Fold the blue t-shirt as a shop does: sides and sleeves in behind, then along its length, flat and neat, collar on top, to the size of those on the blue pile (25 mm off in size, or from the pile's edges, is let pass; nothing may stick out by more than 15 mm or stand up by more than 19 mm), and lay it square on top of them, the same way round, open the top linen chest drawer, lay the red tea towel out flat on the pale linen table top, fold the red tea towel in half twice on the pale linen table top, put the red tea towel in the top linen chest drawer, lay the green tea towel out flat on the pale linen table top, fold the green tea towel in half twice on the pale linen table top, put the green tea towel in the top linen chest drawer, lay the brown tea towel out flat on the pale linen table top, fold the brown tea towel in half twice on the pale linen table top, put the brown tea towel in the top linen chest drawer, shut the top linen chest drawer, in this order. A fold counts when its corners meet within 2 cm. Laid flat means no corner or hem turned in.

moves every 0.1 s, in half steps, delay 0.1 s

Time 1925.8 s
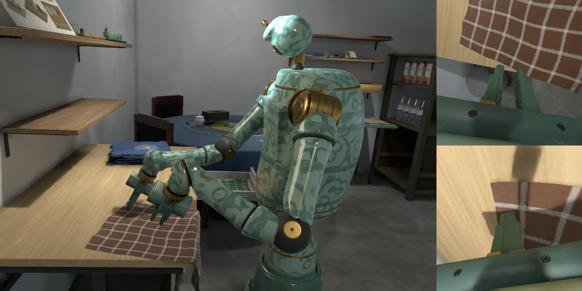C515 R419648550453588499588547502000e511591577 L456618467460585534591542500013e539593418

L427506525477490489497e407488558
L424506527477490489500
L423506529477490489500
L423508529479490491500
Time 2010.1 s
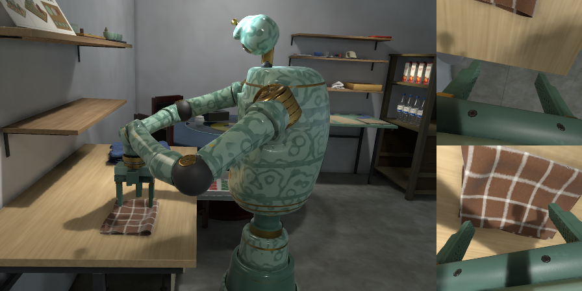C515 R427626535499600500544501410108e464558595 L443612476500600500600500502080e489564421

R504526484499532499500
R504532484499528499500
R504538484500528500500
R502540486500528500500
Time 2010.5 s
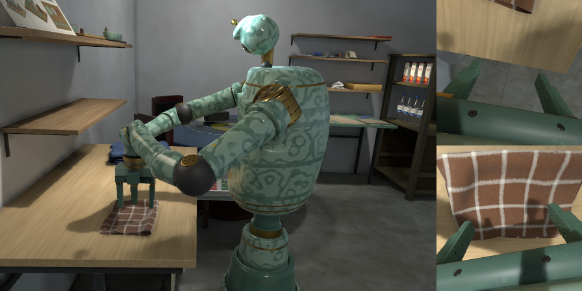C515 R427633531500600500522500402108e466561590 L443612476500600500600500502080e489564421

R503540491500528500500
R503538494499526501500
R501534496499516501500
R501530499
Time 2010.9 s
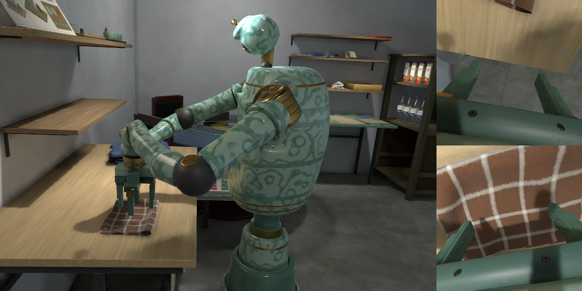C515 R428641530500600500503500400108e468565586 L443612476500600500600500502080e489564421

R500526500
R500522500
R500514500
R500508500
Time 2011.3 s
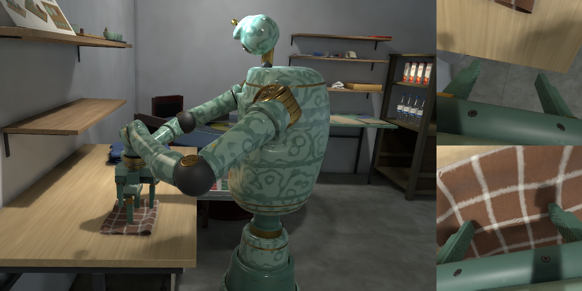C515 R428647529500600500502500400108e469568584 L443612476500600500600500502080e489564421

R500506500
R501504499
R501504501500502500500
R501502501
